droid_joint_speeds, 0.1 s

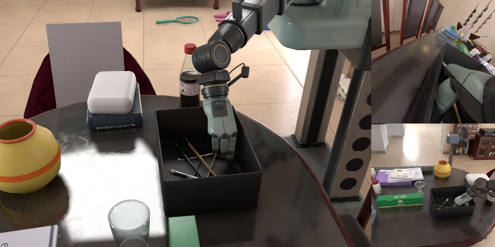R joints -49 75 95 53 32 -54 -53, 363 508 22, -8 -3 -100, 0 100 -3, 24, tips 15 20 125, 15 74 125, 6 43 74, -10 40 66. Torso joints 617. Camera 525 1231 613, -7 -82 -57, -100 9 0

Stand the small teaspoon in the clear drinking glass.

[0.01, -0.03, 0.002, 0.003, 0.01, 0.02, -0.03, 0.74, 0.000, 0.000, 0.000, 0.000, 0.000, 0.000, 0.000, 0.000, 0.000, 0.000, 0.000, 0.000, 0.000]
